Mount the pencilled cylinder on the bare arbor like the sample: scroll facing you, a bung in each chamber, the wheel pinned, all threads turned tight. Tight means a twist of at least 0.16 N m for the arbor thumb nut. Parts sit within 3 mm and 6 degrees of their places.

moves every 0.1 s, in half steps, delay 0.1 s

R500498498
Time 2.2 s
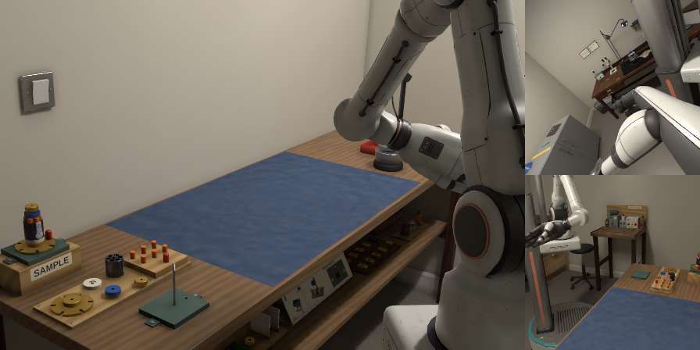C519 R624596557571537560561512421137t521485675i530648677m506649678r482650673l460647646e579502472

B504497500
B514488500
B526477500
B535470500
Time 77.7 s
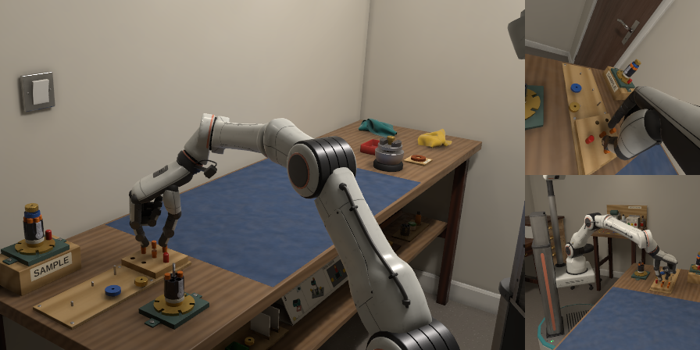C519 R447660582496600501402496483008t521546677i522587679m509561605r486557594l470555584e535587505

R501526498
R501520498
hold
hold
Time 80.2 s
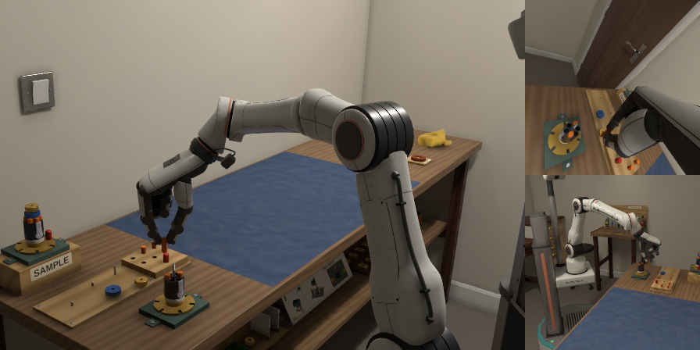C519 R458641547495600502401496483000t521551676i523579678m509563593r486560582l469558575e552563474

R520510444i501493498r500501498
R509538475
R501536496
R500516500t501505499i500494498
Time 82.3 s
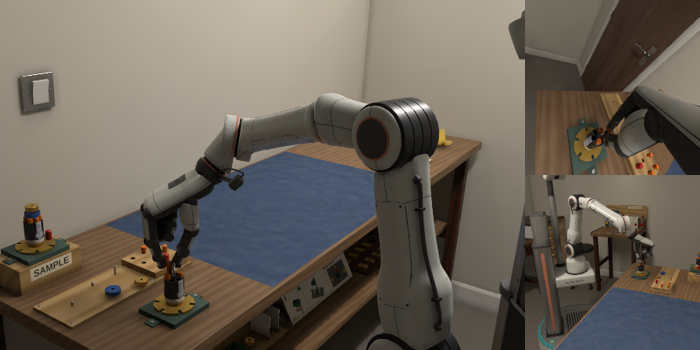C519 R462649535496600500402496483000t521551676i523580679m509562596r485559586l469557578e557560466

hold
hold
R501502498
Rt501503500i501496499
Rt500501500i500499500
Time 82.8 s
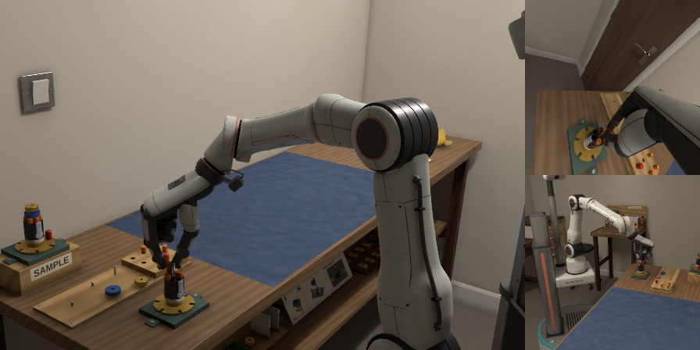C519 R462649535496600501402496483000t521551676i523580679m509562596r485559586l469557578e557560466

R500500500t500499500i500501500
Ri500501500
Rt500498500i500502500
R501498498t500498500i499503500
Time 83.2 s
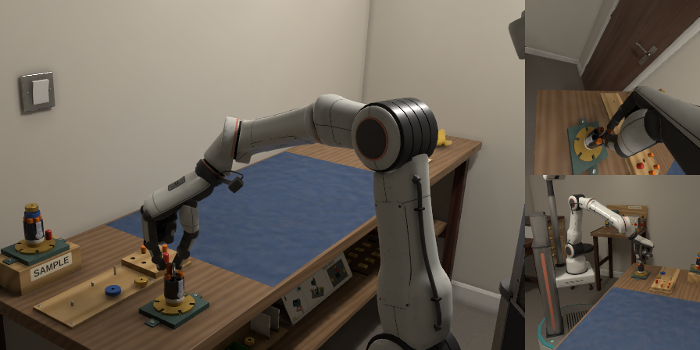C519 R462650535496600501402496483001t521549677i523581679m509562596r485559586l469557578e557560466

Rt500497500i499504500
Rt500499500i499505500m500500503r500500503l500500502
Ri500503500r500498504l501498504
Rm500500503r500498505l501498504
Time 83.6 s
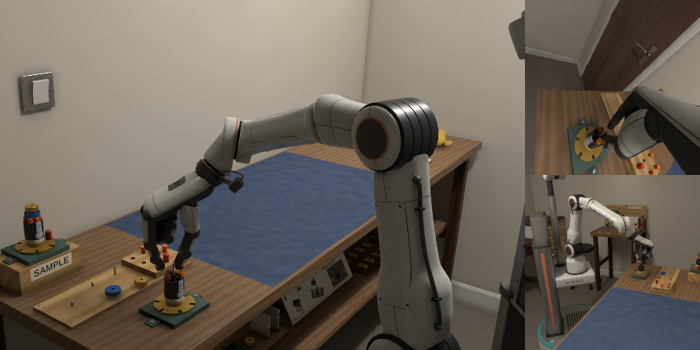C519 R462650535496600501402496483006t521547677i522584679m509562597r485559587l469557578e557560466

R500494500m500500503r500499504l501499504
R500472500m499500503r500500503
R497452507t500499500i499502500m499500503r500500502
R484458537t500498500i499502499m500500503l501500501
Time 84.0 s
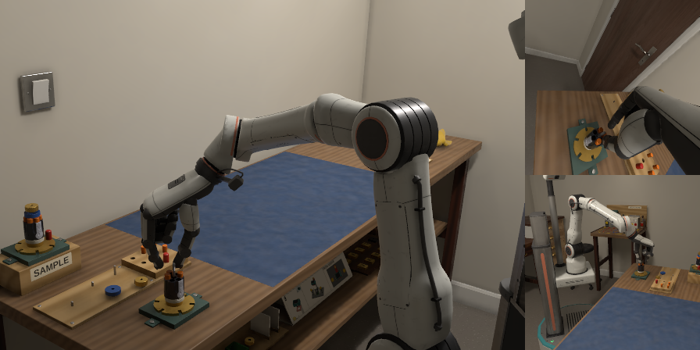C519 R462648535496600500402496483006t521547677i522586679m509562602r486557592l469555584e557560466

R469482569r500500501
R462506589i500501500m500500502
R460514592
R460518592
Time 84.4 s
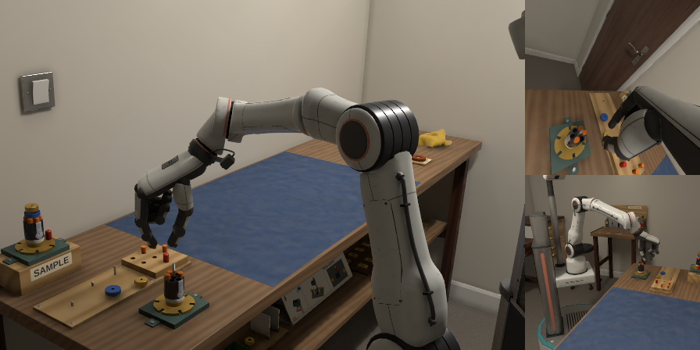C519 R456642548496600500402496483009t521545677i522587678m509562605r486557594l470555584e550564476

R460518592
R458520592
R458522590
R463536585
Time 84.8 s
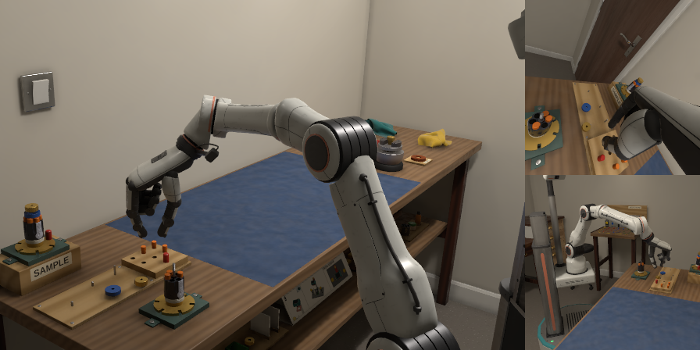C519 R448646568497600500402497483009t521545677i522588678m509562605r486557594l470555584e539576494

R467548578
R475552559
R482546537
R492528516
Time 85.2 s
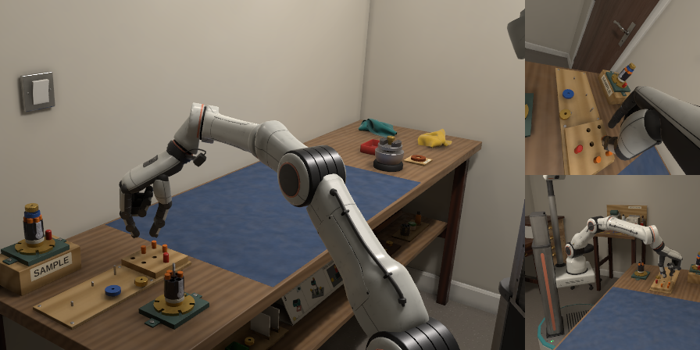C519 R441656585497600499402497483009t521545677i522588678m509562605r486557594l470555585e531593509

R497508505
hold
hold
hold
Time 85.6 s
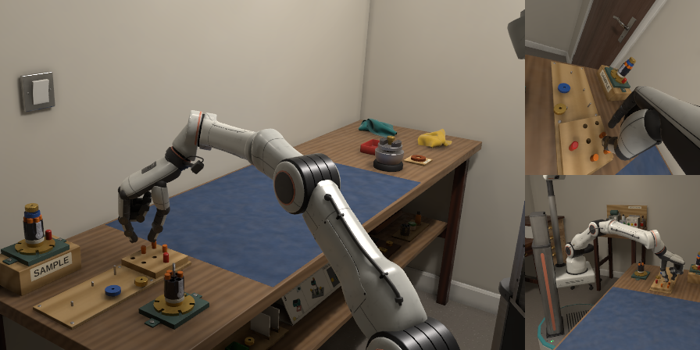C519 R439659587496600500402496483009t521545677i522588678m509562605r486557594l470555585e529597511

R502512500
R502524500
R502528500
R501522498
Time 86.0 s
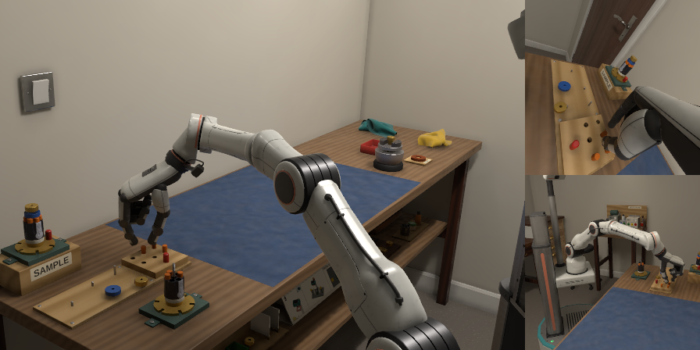C519 R439662587496600500402496483009t521545677i522588678m509562605r486557594l470555585e529597511

R501512498
hold
hold
Rt500506500i500494500
hold
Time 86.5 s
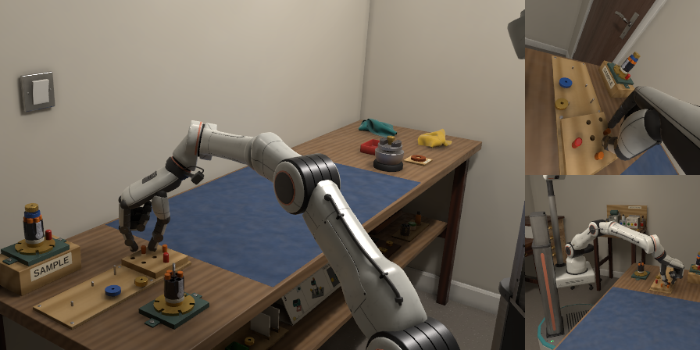C519 R439665587496600500402496483009t521545677i522588678m509562605r486557594l470555585e529597511

Rt500506500i500494500
Rt500505500i501494500
Rt500505500i501494500
Rt500502499i500497499
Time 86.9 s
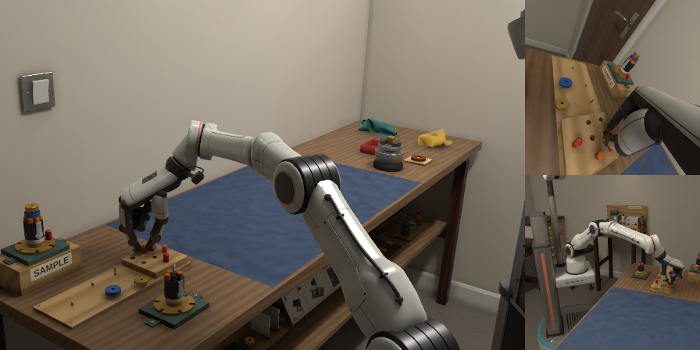C519 R439665587496600501402496483000t521551677i522581679m509562605r486557594l470555585e529597511

Rt501506497i501494497m500500498r500500498l500500498
Rt501507497i501493497m500499495r500500496l501500496
R501488498t501505499i501496499r500500496
R501468498t501504499m500500495r500500496l501501496
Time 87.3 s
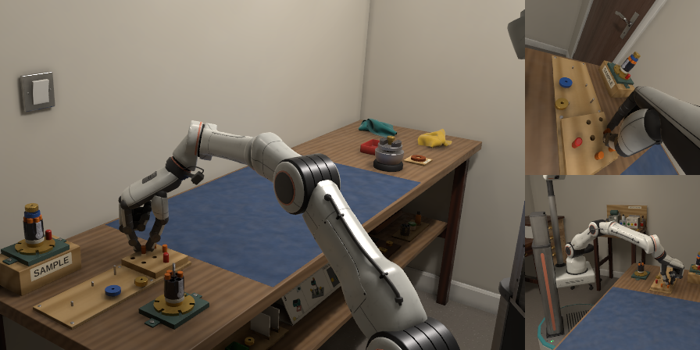C519 R439666587496600500402496483000t521552676i523579678m509562603r486557592l470555582e529597511

R506446490500498502500m500500496r500501496
R511428479500494502500m500501497l500501498
R522430456500486500500
R536444428500478498500
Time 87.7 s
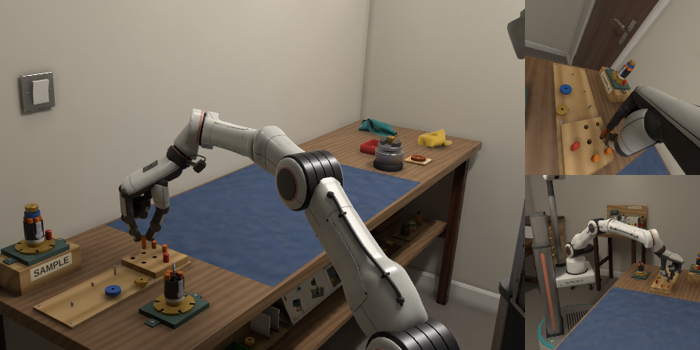C519 R441654584495600501402495480000t521551676i523580679m509562597r486558587l470557578e532591507

R547460411500472498500
R549462404498470500500t500505499i500495498m500500498r500501498l500501499
R549462404498470499500t501506499i501494498m500500497r500501497l500501498
R548462406497470497500t501507498i501493498m500500496r500501497l500501497
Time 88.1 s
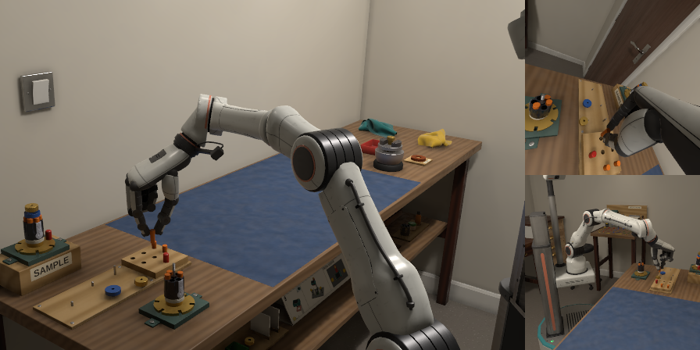C519 R449646568495600501407495463000t521551676i523579678m509563597r486558586l469557578e537580498

R547464405497470497500t501508498i501493498m500500496r500501497l500501497
R549464404497470497500m500501496r499501497l500501497
R549462404495470497500m500501497r499501497
R548464406495470497500r499502498
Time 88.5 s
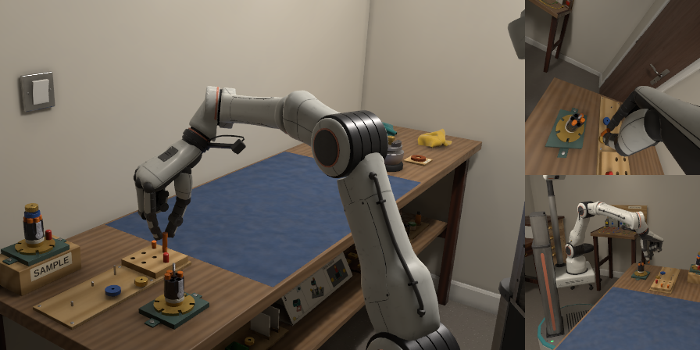C519 R459638548495600501417496444000t521552677i523579678m509563592r486559582l469559574e545569485

R539486423497476497500
R525522451497484497500
R513550476495492497500
R504558491
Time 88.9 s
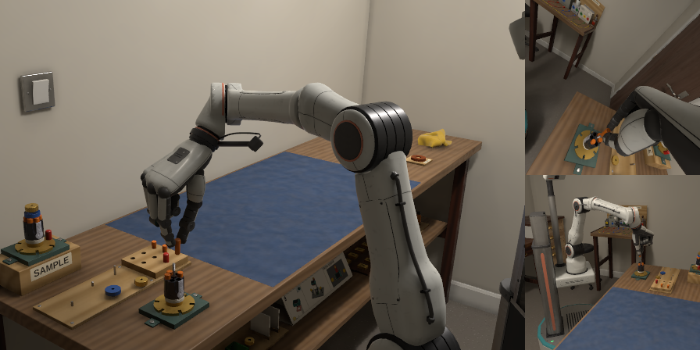C519 R467636532496600500428497430000t521552677i523579678m509564590r485561580l469559573e550564476

R501542498t501505498i501495498
R501520498t501504499i501496499m500499501r500500501l501500501
Rt501505498i501495498m500499502r500499502l501499502
Rt500504499i500497499m500499503r500499503l501499503
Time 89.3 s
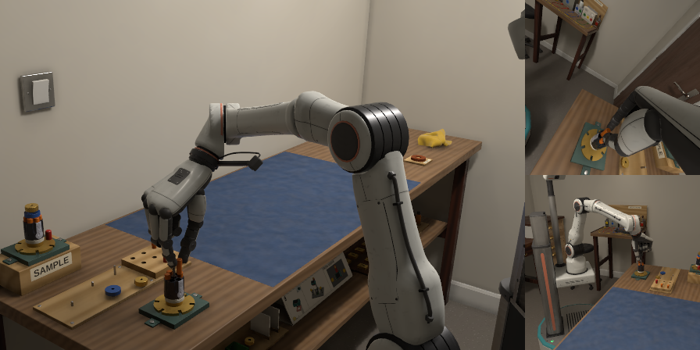C519 R467645531497600498429496430000t522551676i523579678m509564591r485561580l469559573e549565477

Rm500499503r500499503
Rm500499503l501499502
Rm500500503r500499502
hold
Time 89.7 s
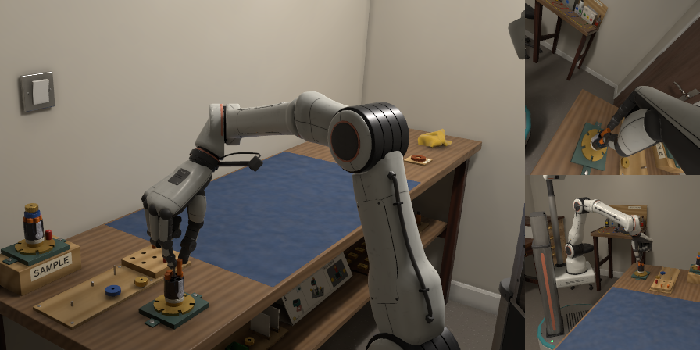C519 R467645531497600498429496430000t521552676i523580678m509562594r486559584l469558576e549565477

hold
R502506500
R502514500
R502514500
R500506498
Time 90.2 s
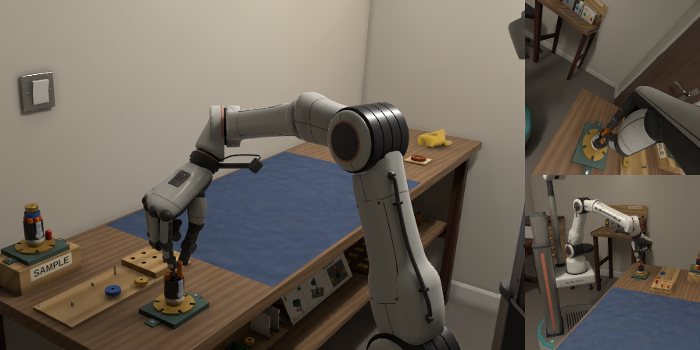C519 R467647531497600498429496430000t521552676i523580678m509563596r486559585l469557577e549565477

R500502498
R500504498
R500506498
R501504498
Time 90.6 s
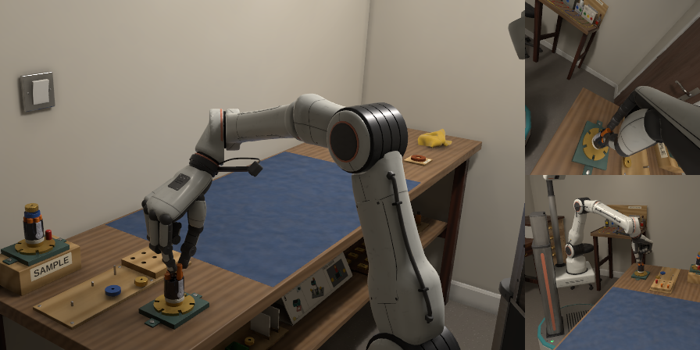C519 R467648531497600498429496430000t521552676i523580678m509563596r486559585l469557577e549565478

R501502498
R502500500
hold
hold
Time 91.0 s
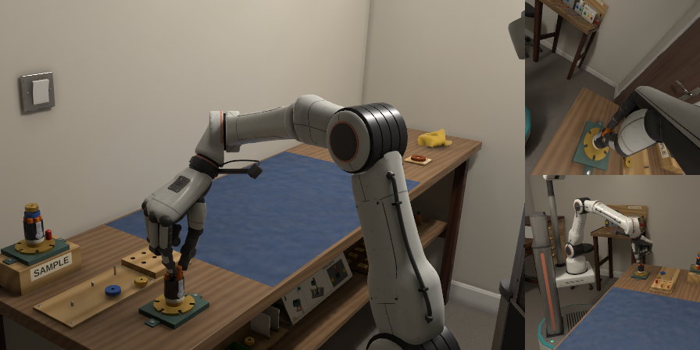C519 R467649531497600498429496430000t521552676i523580678m509563596r486559585l469557577e549565478

R501500498
R501502498t501503499l500500501
Rt500501500i500499500l500500501
R500500500t500499500i500501500l500500499
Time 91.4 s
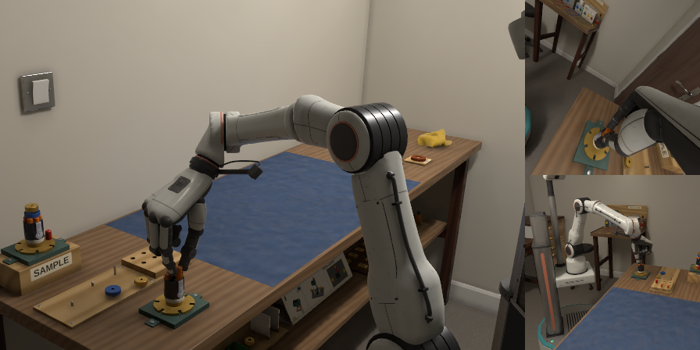C519 R467650531497600498429496430000t521551676i523580678m509563596r486559585l469557578e549565478

Rt500499500i500501500l500500499
Rt500498500i500502500
Rt500497500i499503500l501500500
Rt500497500i499504500
